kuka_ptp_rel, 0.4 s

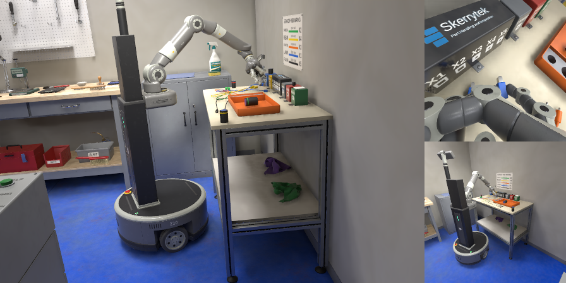R joints -5 41 0 81 -69 77 160, 716 -122 928, 8 -66 -75, -90 -37 23, 7, tips 0 -3 167, 30 -52 60, 0 28 181, -30 -53 59. Torso joints 660. Base. Camera -406 -2128 1274, 33 89 -30, 93 -37 -8

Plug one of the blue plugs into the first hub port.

PTP_REL {A1 1.73, A2 8.21, A3 -6.51, A4 -11.02, A5 5.67, A6 19.70, A7 4.93}
GRIP(0.0)
